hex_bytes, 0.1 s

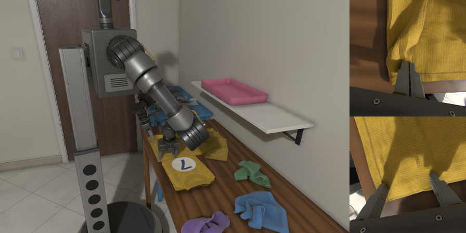R -35 682 1079, -8 95 30, 97 0 26, 75. L -135 673 1290, 35 94 1, 9 -3 -100, 1. Base. Camera 699, 0 38 93, 100 -1 0

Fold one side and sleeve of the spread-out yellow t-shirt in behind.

8008008008008008005227F77CC7FC7C27F97E7FFF800800800
